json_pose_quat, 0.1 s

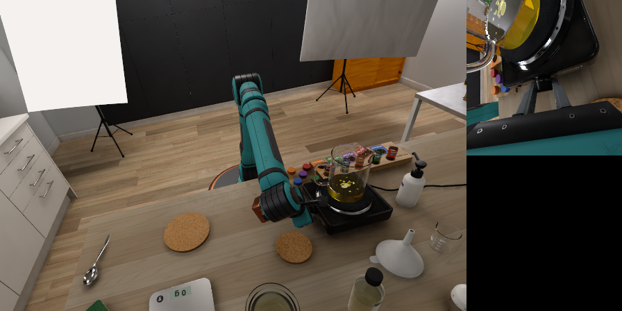R 683 -2 949, -32 61 -73, 90 -6 -44, 31. Base. Camera 1167 -327 1603, -79 17 -59, 28 95 -12
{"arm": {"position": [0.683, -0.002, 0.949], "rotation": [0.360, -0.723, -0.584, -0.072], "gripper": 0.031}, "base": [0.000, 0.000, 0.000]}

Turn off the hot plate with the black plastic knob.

{"arm": {"position": [0.684, -0.001, 0.949], "rotation": [0.383, -0.722, -0.574, -0.046], "gripper": 0.000}}
